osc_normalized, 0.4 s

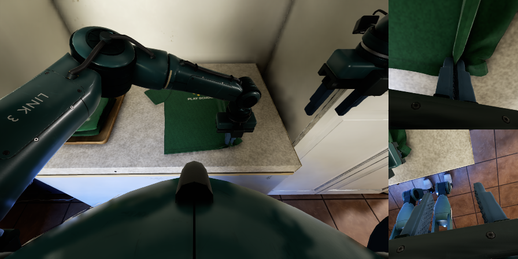R 356 -286 1123, 4 0 -100, -1 -100 0, 58. L 424 -121 904, 1 2 -100, 4 -100 -1, 4. Base. Head 0 52. Camera 104 0 1372, 62 0 -79, 0 -100 0

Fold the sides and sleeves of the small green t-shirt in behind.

[0.247, 0.063, -0.092, -0.002, -0.130, -0.066, -0.05, -0.123, 0.086, 0.030, -0.005, 0.005, -0.077, 1.00, 0.000, 0.000, 0.000, 0.000, 0.000]
